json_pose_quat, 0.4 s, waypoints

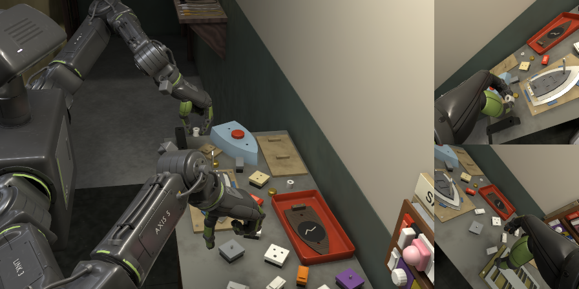R 417 -225 153, 0 0 -100, 94 34 0, 68, tips 15 5 125, 24 88 126, 6 88 126, -10 40 66, -21 39 59. L 404 176 145, 0 0 -100, -100 -6 0, 9, tips 15 -33 124, 24 -57 125, 6 -56 126, -10 -42 56, -22 -42 51. Base. Camera 271 -856 782, 15 82 -55, 99 -16 3
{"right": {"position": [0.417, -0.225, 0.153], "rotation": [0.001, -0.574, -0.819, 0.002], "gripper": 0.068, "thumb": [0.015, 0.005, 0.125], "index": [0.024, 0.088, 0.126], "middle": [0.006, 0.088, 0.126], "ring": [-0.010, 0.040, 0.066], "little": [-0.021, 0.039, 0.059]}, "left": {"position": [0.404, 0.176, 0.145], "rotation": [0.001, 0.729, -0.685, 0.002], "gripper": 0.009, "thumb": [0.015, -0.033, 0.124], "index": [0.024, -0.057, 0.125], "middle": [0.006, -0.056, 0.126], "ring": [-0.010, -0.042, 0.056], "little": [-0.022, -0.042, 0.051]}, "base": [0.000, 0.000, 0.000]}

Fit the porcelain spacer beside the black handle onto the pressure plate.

{"right": {"position": [0.418, -0.225, 0.153], "gripper": 0.069, "middle": [0.006, 0.089, 0.126]}, "left": {"position": [0.437, 0.016, 0.143], "rotation": [0.002, 0.708, -0.706, 0.000], "gripper": 0.000, "thumb": [0.015, -0.044, 0.121], "index": [0.023, -0.052, 0.123], "middle": [0.006, -0.050, 0.123]}}
